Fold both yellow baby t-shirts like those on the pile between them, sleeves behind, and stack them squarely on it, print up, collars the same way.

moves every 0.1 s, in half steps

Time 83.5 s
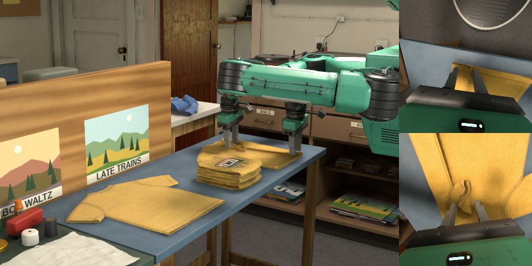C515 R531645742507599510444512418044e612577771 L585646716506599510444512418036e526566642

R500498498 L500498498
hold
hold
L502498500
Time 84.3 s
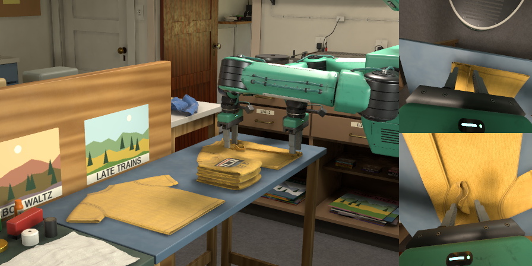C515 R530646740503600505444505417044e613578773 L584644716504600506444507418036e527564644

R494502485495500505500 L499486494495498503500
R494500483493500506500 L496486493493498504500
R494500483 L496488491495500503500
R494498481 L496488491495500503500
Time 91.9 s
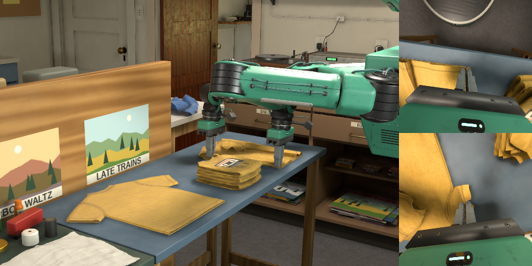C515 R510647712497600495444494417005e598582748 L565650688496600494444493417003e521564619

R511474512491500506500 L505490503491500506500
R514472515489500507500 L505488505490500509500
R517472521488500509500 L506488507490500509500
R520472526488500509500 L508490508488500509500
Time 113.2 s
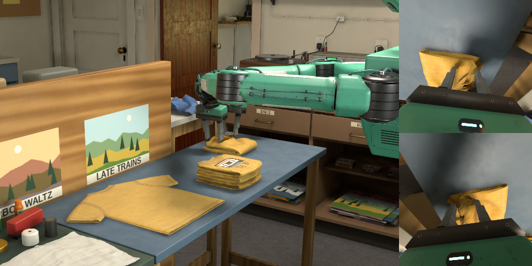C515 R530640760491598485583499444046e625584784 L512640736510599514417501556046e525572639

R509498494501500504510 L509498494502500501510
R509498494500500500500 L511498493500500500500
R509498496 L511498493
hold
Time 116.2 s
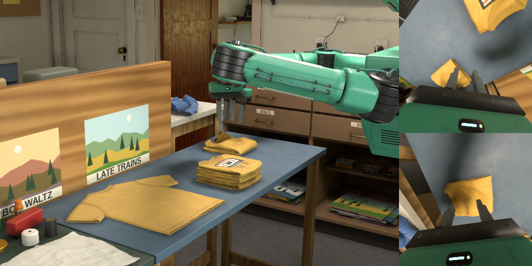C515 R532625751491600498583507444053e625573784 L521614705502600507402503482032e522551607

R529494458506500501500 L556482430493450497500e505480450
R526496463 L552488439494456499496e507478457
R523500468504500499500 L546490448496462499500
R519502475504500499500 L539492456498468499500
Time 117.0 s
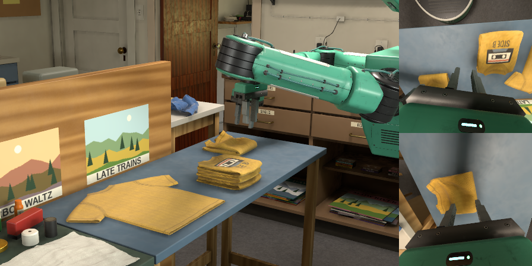C515 R542626737489599506582512445047e625572784 L541610681501600501429501430028e524545590

R513508485503500503500 L527496473500480500497
R511508485503500503500 L523496476498482500500e505490487
R509508488502500501500 L522498481498486500500
R510508490502500501500 L521498485500488500500
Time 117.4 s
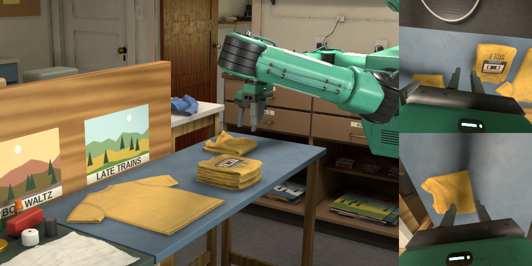C515 R544628734487599508582515445047e625573784 L546610676500600500439500421025e525544587

R508508492503500503500 L517498486500490500500
R507506494503500503500 L516498488500492500500
R505504497 L511498493
hold
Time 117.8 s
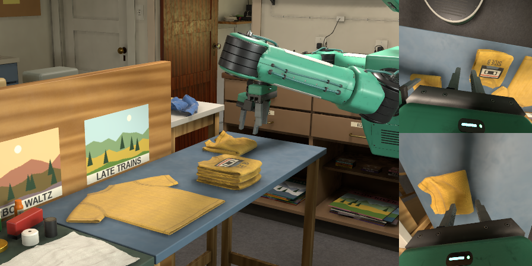C515 R545630732486598510582517445047e625573785 L548610674500600500444501417025e526543585

R502498500
hold
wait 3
L504498501
hold
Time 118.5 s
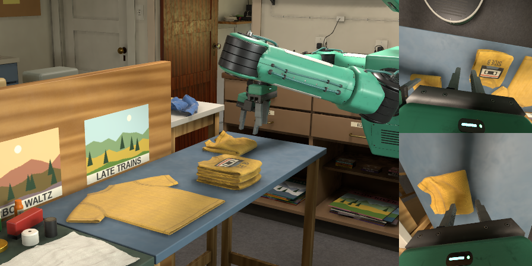C515 R545630732486598510582517445047e625573785 L548610674500600500444501417025e526543585

hold
hold
R497502513500500500491 L499498496499498502500
R489506525500500500482 L496496493
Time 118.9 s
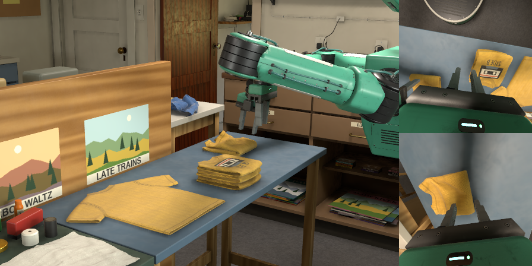C515 R544630734486599510582517445033e625573785 L548610673500600500444500417025e526543585

R485508534 L493496489
R484508537500502500491 L491496488
R482510539 L491496486
R480512539500500502480 L490494484
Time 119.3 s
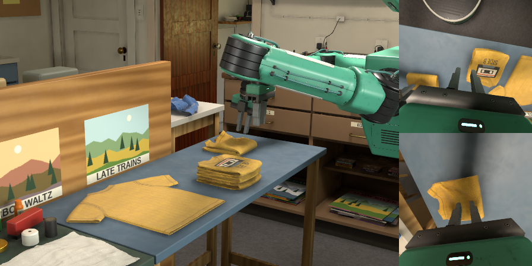C515 R540633742486599510581517444010e626575785 L546609670500600500444500417025e526544582

R478514540 L490494484
R479516542500500500500 L490494484
R478518540 L488496482
R478518538 L487494480
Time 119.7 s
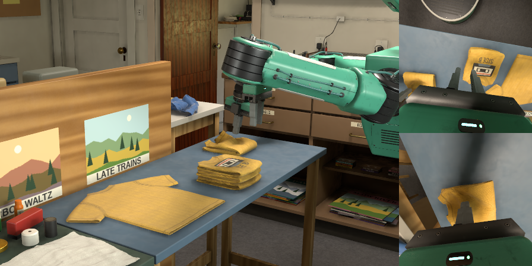C515 R534637751486599510582517445000e626577785 L543608666500600500444500417025e527545577

R476520536 L485494479
R475522534 L487494480
R477526532 L485494481e506502482
R478526530 L485494481e508498480
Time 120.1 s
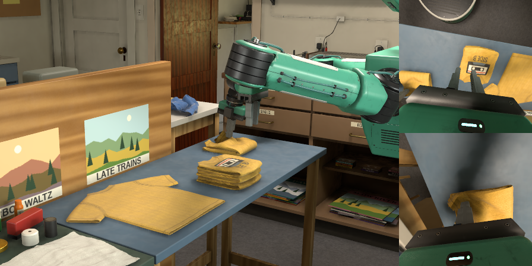C515 R529643759486599510582517445000e624580783 L539607662500600500444500417025e529547571

R480520527 L487494480
R483512524 L487494480
R484508520 L485492479
R486504520 L485492479
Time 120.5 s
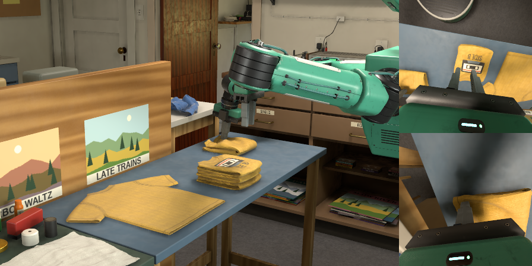C515 R524646764486599510582517445000e622582781 L536606657500600500444500417025e531548566

R488502519 L487494480
R486500520 L488494482
R486500518 L488494484
R488500517 L488494482
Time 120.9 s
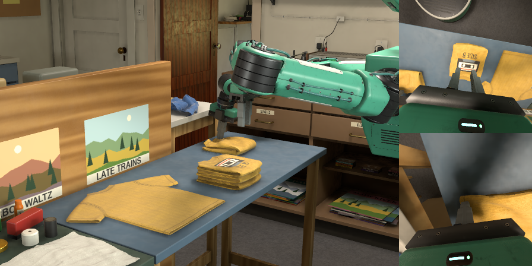C515 R521646768486599510582517445000e620582779 L533606653500600500444500417025e532549562

R489498515 L488494482
R493494512 L491494486
R496490507 L491494488
R497484505 L493494487
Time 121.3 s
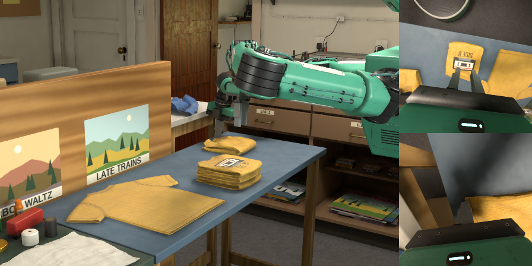C515 R519646770486599510582517445000e618582778 L530605650500600500444500417025e534551558

R497480505 L493496487
R499480504 L494496491
L499498494
R502494501
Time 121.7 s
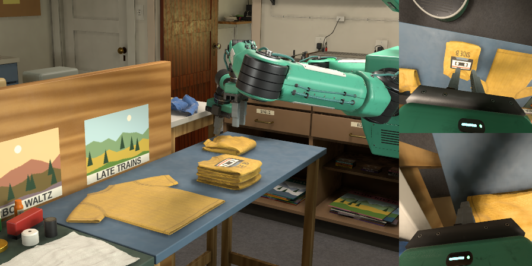C515 R518642771486599510582517445000e618581777 L529605648500600500444500417025e535552556

L502498501
hold
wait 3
R504498501
hold
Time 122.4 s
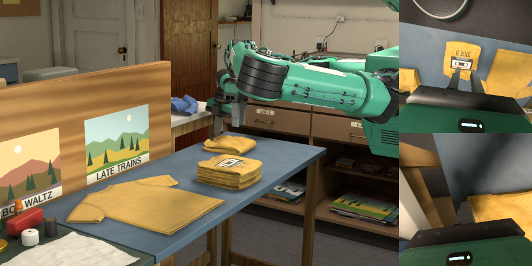C515 R518642771486599510582517445000e618581778 L528605648500600500444500417025e535552556

hold
hold
R504486493498500500510
R509476486
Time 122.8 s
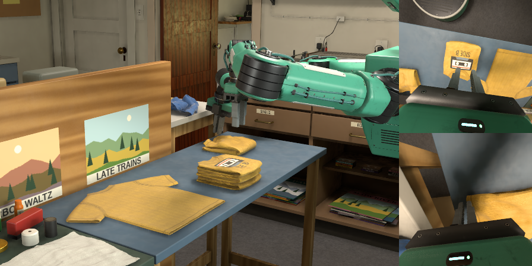C515 R519641770486599509581517445010e618580778 L528605648500600500444500417025e535552556

R512470483
R515470478500498500505
R519476475500498498500
R524484470497500497509e505488505
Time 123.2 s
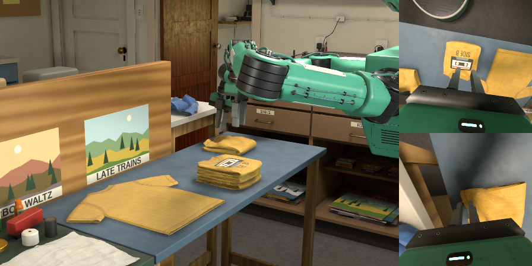C515 R522635765486599509582516445023e620577780 L528605648500600500444500417025e535552556

R527490459
R533494449497500497509
R539498440497500495500
R544500434497500495507
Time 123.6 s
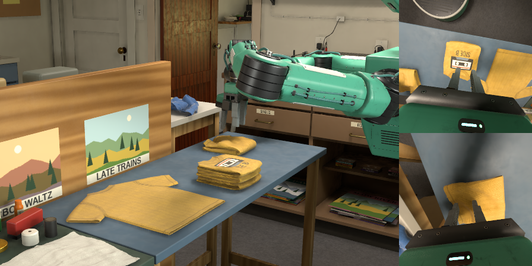C515 R529635753489599507582513445040e621576781 L528605648500600500444500417025e535552556

R544500434496500493500
R543498439494500493500
R537498446
R533500457497500497500
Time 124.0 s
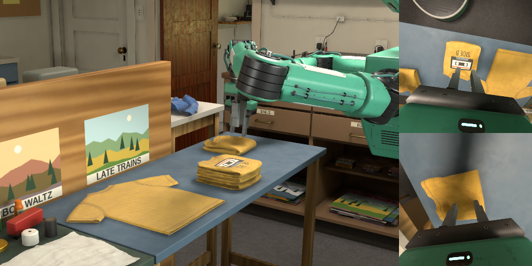C515 R537635740493600504583508444040e622576782 L528605648500600500444500417025e535552556

R527506467
R521512475497500497503
R516518482
R513522485
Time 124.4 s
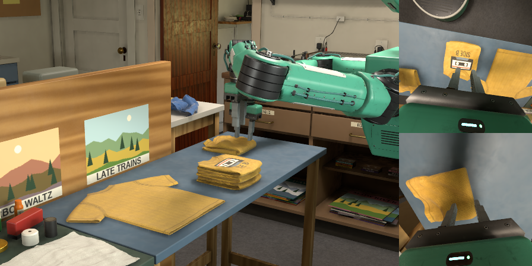C515 R541638735495600503583506444043e622578782 L528605648500600500444500417025e535552557

R512520489
R508518492
R505510497
hold
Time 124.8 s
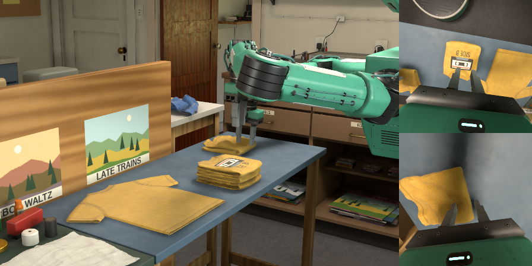C515 R542641733495600503583506444043e622580782 L528605648500600500444500417025e535552557

hold
R503500503500498498500
R501504506500496498500
R501508506500494500500
R501510506500492500500
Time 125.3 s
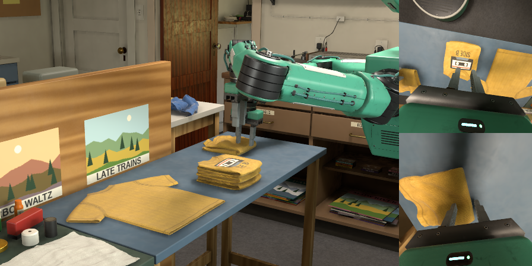C515 R542642734496600503584505446043e623581782 L528605648500600500444500417025e535552557

R501514504
R502516501500498500500
R502516501
R502514501
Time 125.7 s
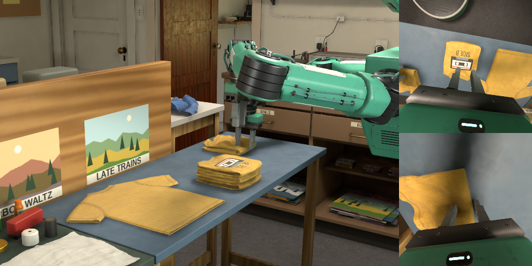C515 R542646735496600503586505449043e623583782 L528605648500600500444500417025e535552557

hold
R502500500
R502498500
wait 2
R502502501
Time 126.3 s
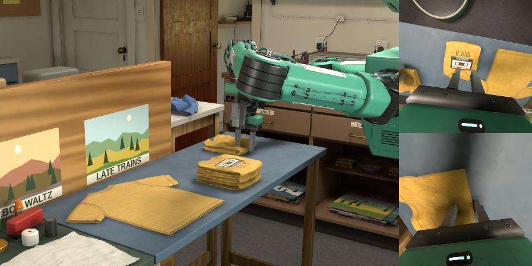C515 R542647735496600503586505449043e623583782 L528605648500600500444500417025e535552557

R502504501
R502504500
R502504500
hold
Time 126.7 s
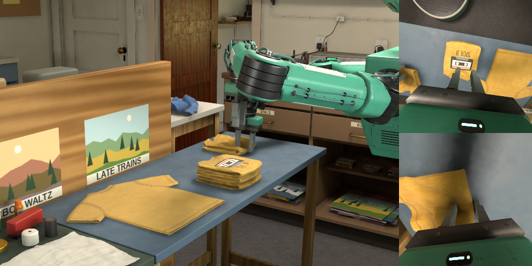C515 R542648735496600503586505449043e623584782 L529605648500600500444500417025e535552557

R502502501
R502504501
R502504500500500500495
R500502502
R499504502500500498496
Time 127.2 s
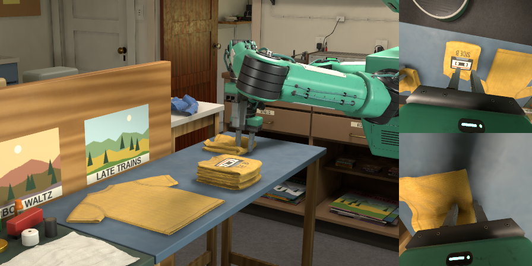C515 R542649735496600503586505449035e623584782 L529605648500600500444500417025e535552557

R499504502
R500504502500500500494
R499504502
R499504502500500498496
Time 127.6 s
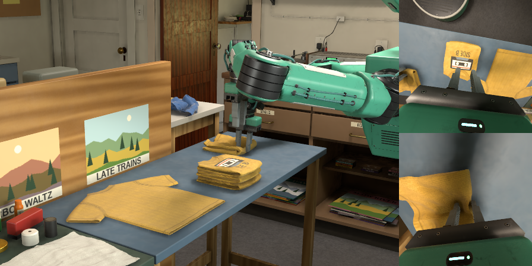C515 R541649735496600503586506449026e622584781 L529605648500600500444500417025e535552557

hold
R500504502500500500496 L502498500
R499504504
R499504504498500499495
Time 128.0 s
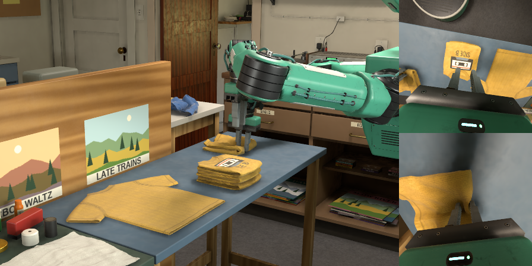C515 R540648736496600503586505449018e622584781 L529605648500600500444500417025e535552556

R499504502
R499504502500500500495
R499504504
R499506502500500500495
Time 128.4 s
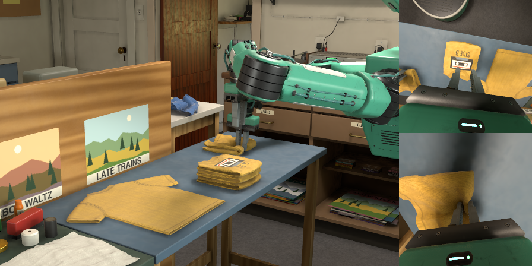C515 R539648736496600503586505449012e621584781 L529605648500600500444500417025e535552556

R499504502
R499504502500500500496
R497504505
hold
